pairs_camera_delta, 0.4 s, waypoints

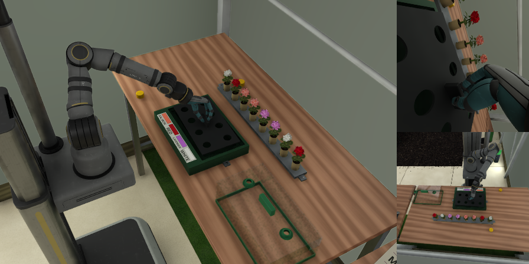R 26 -52 1528, 27 89 36, 89 -37 25, 5, tips 13 29 105, 17 47 105, 4 47 106. Base. Camera 1116, -1 -71 -70

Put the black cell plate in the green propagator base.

position x=-1 y=+4 z=+0 rotation rx=-1.8 ry=-1.9 rz=+0.9 grip=-5 thumb thumb_x=+1 thumb_y=+13 thumb_z=-4 index index_x=+0 index_y=-8 index_z=-3 middle middle_x=+0 middle_y=-5 middle_z=-2 | base forward=+0 left=+0 turn_left=+0.0
